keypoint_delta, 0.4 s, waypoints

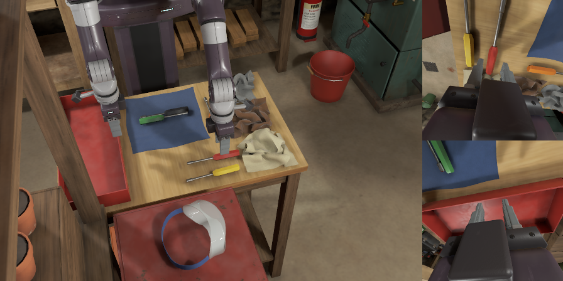R -322 963 949, 0 100 1, 25 1 -97, 43. L 7 1012 910, 0 100 0, -25 0 97, 41. Base. Camera 1874, -2 74 68, 100 3 0

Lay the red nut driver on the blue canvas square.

R500500501500500498500500498 L500506500500500500500500500 B500500500
